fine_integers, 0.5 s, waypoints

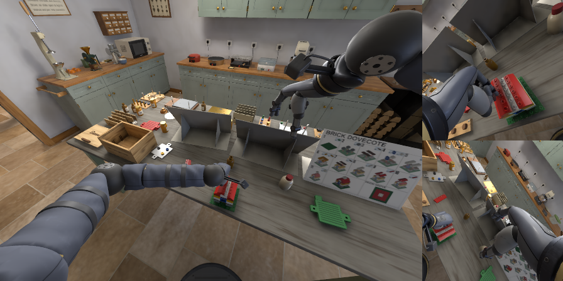R 457 -203 482, -1 0 -100, 99 14 -1, 89, tips 15 -5 124, 24 99 125, 6 99 125, -10 40 66, -22 39 60. L 484 -59 127, 2 -2 -100, -94 34 -2, 0, tips 21 -43 81, 19 -40 122, 6 -44 74, -10 -40 66, -22 -39 60. Base. Head 0 43. Camera 129 1 714, 73 0 -68, 0 -100 0
45710,-20294,48217,-20636,-23646,103,8880,1481,-507,12441,2365,9857,12533,618,9888,12548,-991,4025,6611,-2157,3928,5971,48361,-5915,12725,-17963,25724,-383,0,2068,-4252,8071,1852,-4031,12167,608,-4377,7435,-1010,-4048,6648,-2225,-3902,5996,0,0,0,1,7507

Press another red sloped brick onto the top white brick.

46026,-20414,48099,-20620,-23625,117,8890,1496,-528,12437,2358,9881,12578,613,9883,12553,-992,4024,6620,-2138,3930,5980,48083,-5756,11117,-18003,25763,-62,0,2126,-4419,8075,1706,-5159,12543,607,-4315,7449,-1031,-4084,6709,-2246,-3904,6012,-4,0,-2,21,7506
